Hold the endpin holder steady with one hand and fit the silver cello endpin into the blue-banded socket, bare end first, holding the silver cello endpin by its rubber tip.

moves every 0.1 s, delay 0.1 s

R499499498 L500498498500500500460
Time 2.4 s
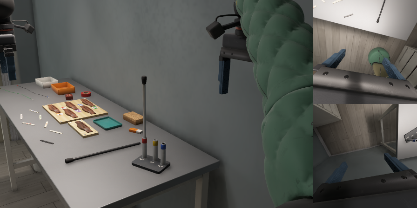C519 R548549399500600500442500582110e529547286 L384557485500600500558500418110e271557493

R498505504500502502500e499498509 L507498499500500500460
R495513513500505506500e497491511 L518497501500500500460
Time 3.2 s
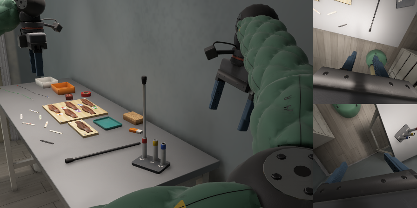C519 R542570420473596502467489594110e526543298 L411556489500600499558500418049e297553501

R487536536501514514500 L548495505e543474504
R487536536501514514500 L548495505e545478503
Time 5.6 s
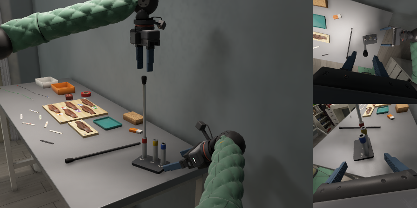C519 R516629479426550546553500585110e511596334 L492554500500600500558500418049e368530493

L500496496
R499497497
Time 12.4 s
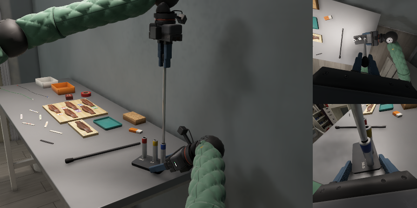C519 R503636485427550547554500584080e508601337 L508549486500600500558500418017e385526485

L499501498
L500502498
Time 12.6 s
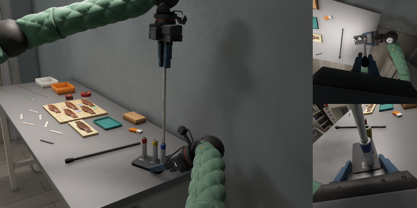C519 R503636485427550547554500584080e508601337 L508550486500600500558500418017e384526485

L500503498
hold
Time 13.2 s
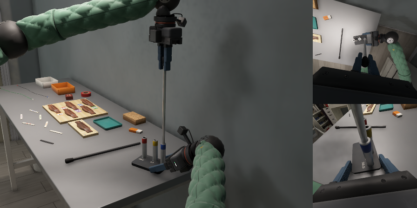C519 R503636485427550547554500584080e508601337 L508552486500600500558500418017e384527485

L499522499
L499525498e508514501
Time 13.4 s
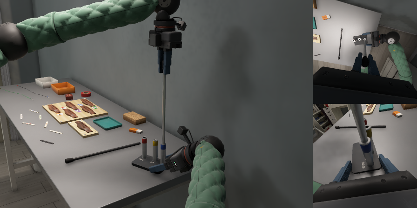C519 R503636485427550547554500584080e508601337 L508556486500600500558500418017e384530487

L499526498
L499523498
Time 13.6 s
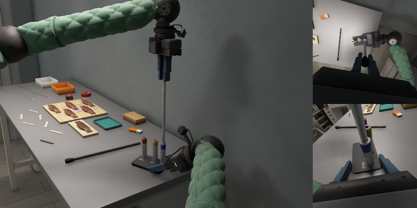C519 R503636485427550547554500584080e508601337 L508562486500600500558500418017e383532487

L499518499
L500512499
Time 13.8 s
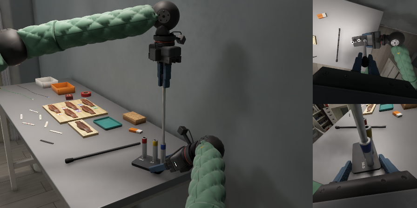C519 R503636485427550547554500584080e508601337 L508567486500600500558500418017e382534488

L500507498
L500504497
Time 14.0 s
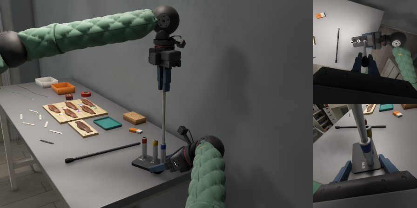C519 R503636485427550546554500584080e508601337 L508569486500600500558500418017e382535489

hold
hold
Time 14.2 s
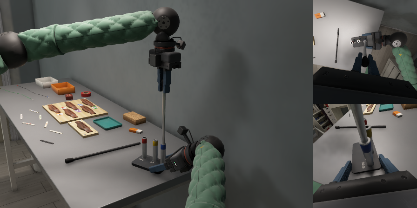C519 R503636485427550546554500584080e508601337 L508569486500600501558500418017e382535489

L500500498500500500521
L500499499
hold
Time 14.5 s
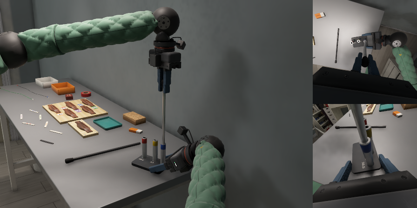C519 R503636485427550546554500584080e508601337 L508569486500600501558500418020e382535489

L499498498
hold
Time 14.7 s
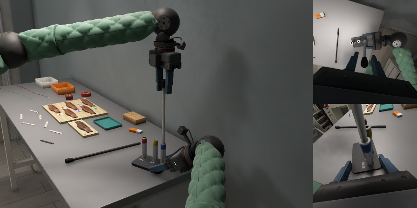C519 R503636485427550546554500584080e508601337 L508570486500600500558500418038e382536489

hold
hold
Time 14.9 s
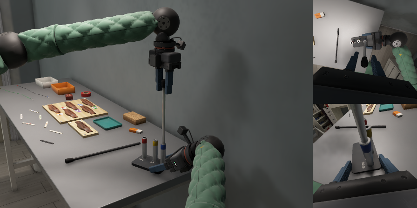C519 R503636485427550546554500584080e508601337 L508569486500600500558500418038e382536489

hold
R499498499500500500527 L500492498
L500484498
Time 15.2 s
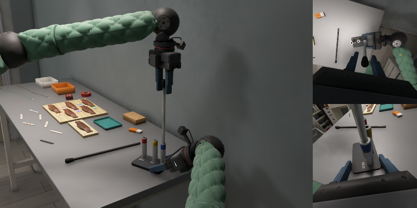C519 R503636485427550546554500584080e508601337 L508569486500600500558500418038e382535489

L500472498
R500498498 L500466499e513487490
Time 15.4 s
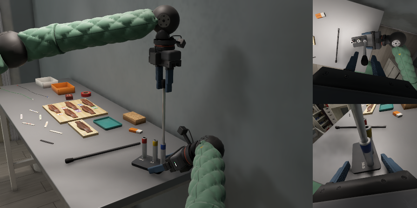C519 R503636485427550546554500584107e508601337 L508566486500600500558500418038e383533488

R501497497 L499462498
R504496496 L499464498
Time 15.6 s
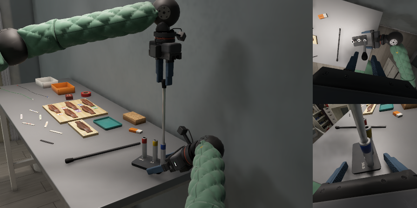C519 R503636485427550546554500584107e508601337 L508559486500600500558500418038e383529486

R512490491 L500470498
R520484486 L500479498
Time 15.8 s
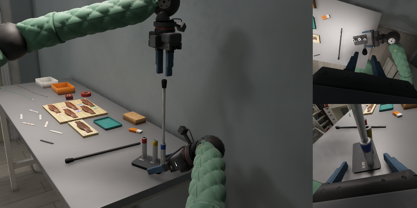C519 R504635484427550546554500584107e509600336 L508552486500600500558500418038e384527485

R528478481 L500486498
R530477479 L499490498
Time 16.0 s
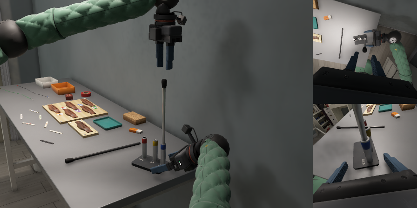C519 R509632481427550546554500584107e511598333 L508548486500600500558500418038e385526484

R528478480 L499493499
R521483485
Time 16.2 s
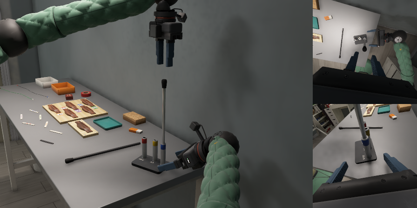C519 R515627477427550547554500584107e513596331 L508547486500600500558500418038e385525484

R512490491
hold
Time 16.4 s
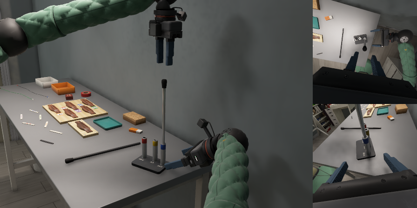C519 R519624475427550546554500584107e514595330 L508546486500600500558500418038e385525484

hold
hold
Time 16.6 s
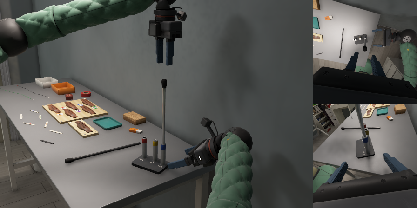C519 R520624474427550546554500584107e514595330 L508547486500600500558500418038e385525484

hold
hold
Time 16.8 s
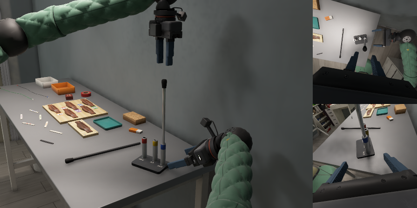C519 R520624474427550546554500584107e514595330 L508547486500600500558500418038e385525484

hold
hold
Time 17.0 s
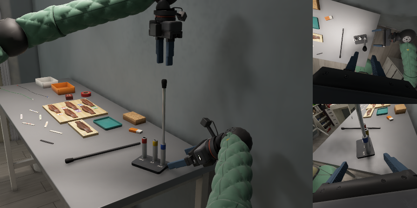C519 R520624474427550546554500584107e514595330 L508547486500600500558500418038e385525484

hold
hold
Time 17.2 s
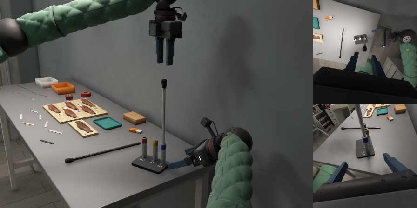C519 R520624474427550546554500584107e514595330 L508547486500600500558500418038e385525484

done
